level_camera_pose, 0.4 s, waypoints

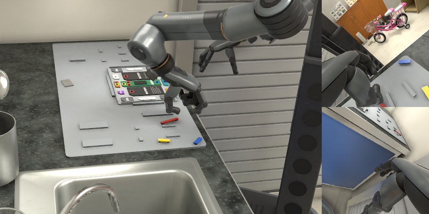R 244 779 1733, 0 100 0, -99 0 16, 96, tips 17 -13 122, 29 106 123, 6 107 125, -18 107 121. L 96 684 1230, 2 100 1, -99 3 -15, 12, tips 18 -27 107, 26 -65 109, 6 -44 75, -13 -40 67. Camera 1546, 2 48 88, 100 -5 0
R561695683500600500401500516096t500500500i500500500m500500500r500500500 L524671557502600501401503485012t500500500i500500500m500500500r500500500

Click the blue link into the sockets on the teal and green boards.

L533674540500600500404500529011i500499500r500500501
